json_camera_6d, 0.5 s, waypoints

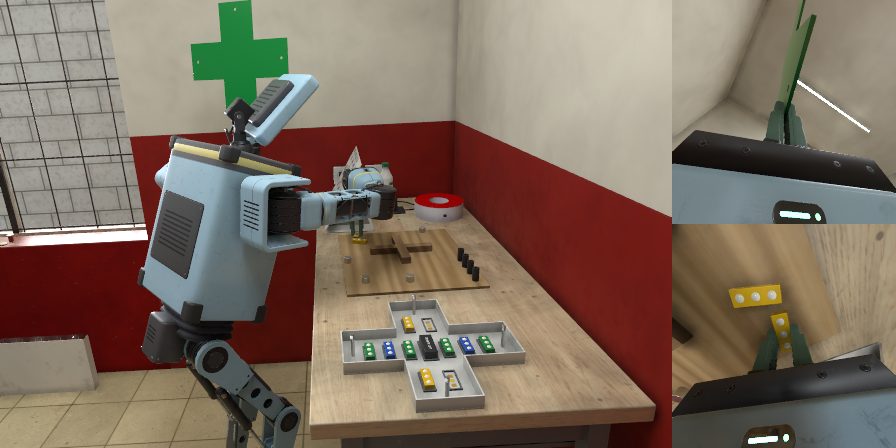R 78 33 1801, 5 95 31, -97 -3 24, 19. L -319 -417 1787, -2 -97 -25, -32 24 -91, 4. Base. Camera 635, -5 -95 -32
{"right": {"position": [0.078, 0.033, 1.801], "rotation": [-0.237, 0.314, -0.919, -0.970, -0.028, 0.240], "gripper": 0.019}, "left": {"position": [-0.319, -0.417, 1.787], "rotation": [-0.946, -0.065, 0.318, -0.324, 0.241, -0.915], "gripper": 0.004}, "base": [0.000, 0.000, 0.000]}

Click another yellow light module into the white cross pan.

{"right": {"position": [0.086, -0.026, 1.759], "rotation": [-0.238, 0.321, -0.917, -0.970, -0.034, 0.240], "gripper": 0.000}, "left": {"position": [-0.319, -0.419, 1.786], "rotation": [-0.946, -0.069, 0.317, -0.324, 0.243, -0.914], "gripper": 0.000}, "base": [0.000, 0.000, 0.000]}
